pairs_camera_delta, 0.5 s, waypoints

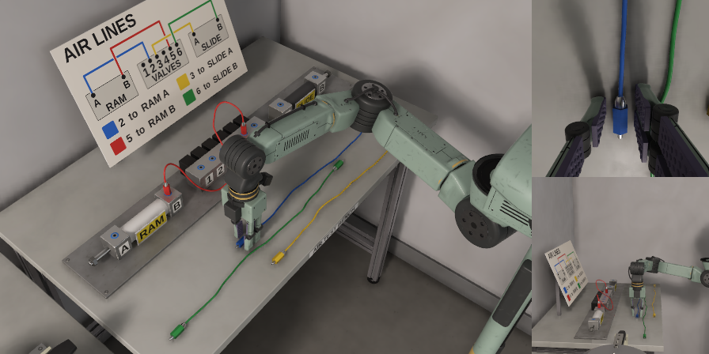R -46 130 1314, 0 69 72, 78 45 -43, 27. Base. Camera 1879, 0 -69 -72

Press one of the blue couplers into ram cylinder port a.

position x=+0 y=+1 z=+1 grip=-26
